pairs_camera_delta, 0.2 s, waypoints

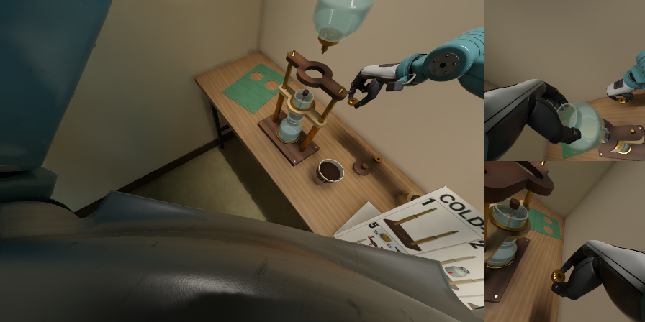R 360 -197 515, -1 44 90, -21 -88 43, 13, tips 15 26 124, 15 64 125, 7 45 65. L 198 -323 262, 0 44 90, -48 79 -39, 49, tips 15 -12 125, 21 -76 125, 4 -77 125. Base. Camera 1349, 0 -44 -90

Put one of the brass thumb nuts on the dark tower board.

R: position x=-4 y=-2 z=-11 rotation rx=+0.0 ry=+0.9 rz=+1.8 grip=-13 thumb thumb_x=+0 thumb_y=+5 thumb_z=-1 index index_x=+1 index_y=-6 index_z=-1 middle middle_x=+0 middle_y=+0 middle_z=+0 | L: position x=-10 y=+0 z=+0 rotation rx=+0.0 ry=+0.0 rz=-0.1 grip=-15 thumb thumb_x=+1 thumb_y=-20 thumb_z=-3 index index_x=-1 index_y=+12 index_z=-2 middle middle_x=+1 middle_y=+8 middle_z=-2 | base forward=+0 left=+0 turn_left=+0.0
